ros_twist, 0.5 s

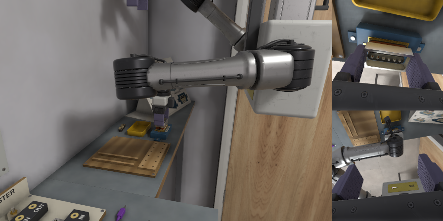R 500 30 487, 0 0 -100, 0 -100 0, 94. L 411 12 63, -1 1 -100, -1 -100 -1, 70. Base. Camera 211 849 381, 20 -93 -31, -97 -22 3

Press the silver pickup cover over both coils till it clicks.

right_twist: {linear: {x: 0.000, y: 0.000, z: 0.000}, angular: {x: 0.00, y: 0.00, z: 0.00}}
right_gripper: {position: 0.094}
left_twist: {linear: {x: 0.000, y: 0.000, z: -0.025}, angular: {x: 0.00, y: 0.00, z: 0.00}}
left_gripper: {position: 0.060}
cmd_vel: {linear: {x: 0.000, y: 0.000}, angular: {z: 0.000}}
